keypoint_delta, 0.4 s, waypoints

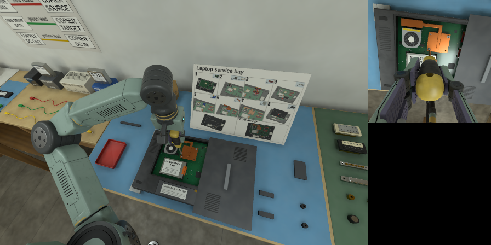R -89 499 269, 0 100 1, 99 0 -17, 31. Base. Camera 1562, -10 83 55, 99 12 0

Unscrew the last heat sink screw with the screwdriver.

R501503499534500505464501497
